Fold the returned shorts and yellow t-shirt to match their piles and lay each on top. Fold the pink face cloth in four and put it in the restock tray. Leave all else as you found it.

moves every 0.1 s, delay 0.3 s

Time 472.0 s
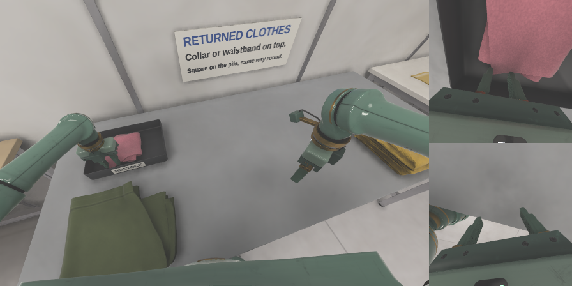C552 R567604305500600500566500575081e630557269 L402641332500600500596500527032e388580261 E496552

L500503499
hold
hold
hold
L500502499
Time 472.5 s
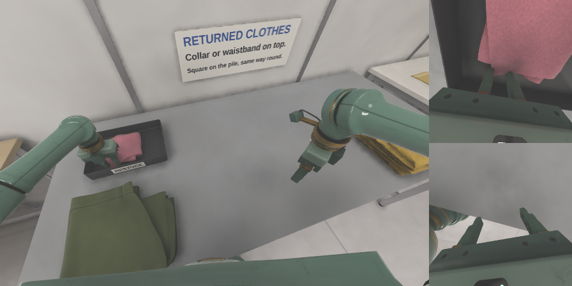C552 R567604305500600500566500575081e630557270 L402643332501600500596499527028e389581261 E496552

hold
hold
L500502499
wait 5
L500503499500500500490
L500502499500500500490
L500502499499500501491
L500502499499500500491
L500502499500500500495
L499503499500500500495
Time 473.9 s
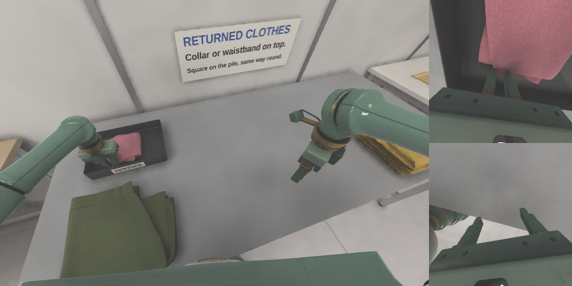C552 R567604305500600500566500575081e629557270 L402643332501600501596499527009e388581260 E496552

L499503499
L500502499
hold
L500503499500500500490
hold
L499502499
hold
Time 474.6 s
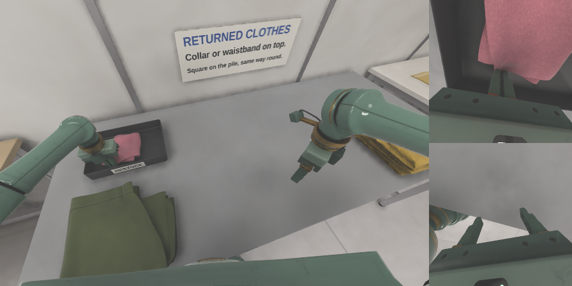C552 R567604305500600500566500575081e630557270 L402643332501600500596499527004e388581260 E496552

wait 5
L500503499
hold
hold
L500500500
L500497500499501500500
L500493501
L500489502499502501500
L500487503
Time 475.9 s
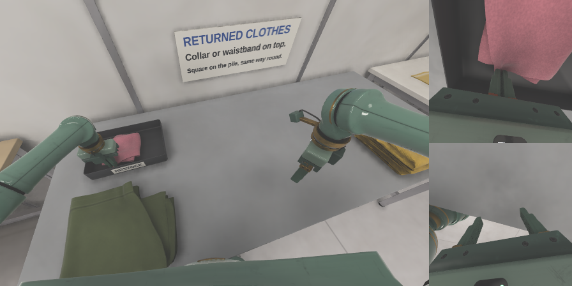C552 R567604305500600500566500575081e630557270 L402642332501600501596499527003e388581260 E496552

L500487504500502500500
L499488505500503500500
L499488506500503500500
L499488508500503500500
L499488511500504500500
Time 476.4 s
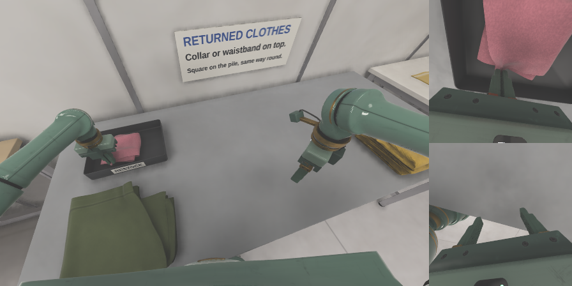C552 R567604305500600500566500575081e630557269 L402637333500600500597500524003e388579262 E496552

L499489511500504500500
L499490511500504501500
L498492510500503501500
L498494508500503500500
L497497506500504500500
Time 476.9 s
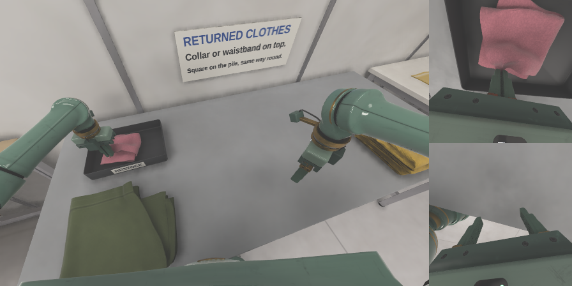C552 R567604305500600500566500575081e630557269 L401630339500600499599500517003e390576267 E496552

L494500503500506500500
L490503501500507500500
L487505499500507500500
L488506497500506500500
L490507496501505500500
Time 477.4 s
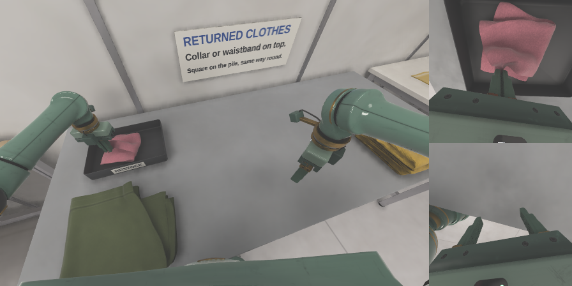C552 R567604305500600500566500575081e630557269 L399629342500600499600500510003e391575270 E496552

L492507494501504500500
L494508492500504501500
L496509492500504500500
L496510492500504500500
L496510493
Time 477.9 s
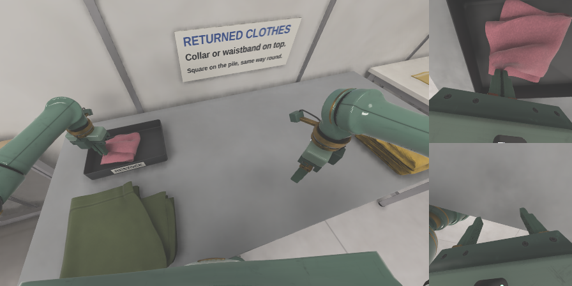C552 R567604305500600500566500575081e630557269 L394633340500600500600500501003e390576268 E496552

L497510494
L498508496
L499506497
hold
L500501499
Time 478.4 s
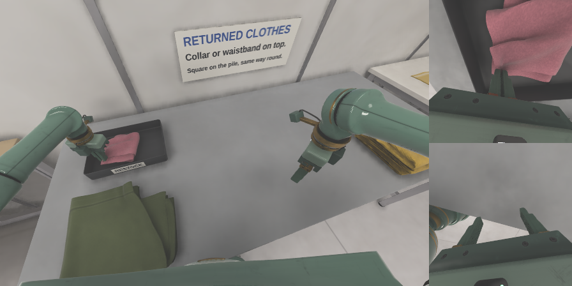C552 R567604305500600500566500575081e630557269 L392639337500600500600500497003e389578264 E496552

L500500500500501500500
hold
hold
L501499496500498500500
L502499493500496500500
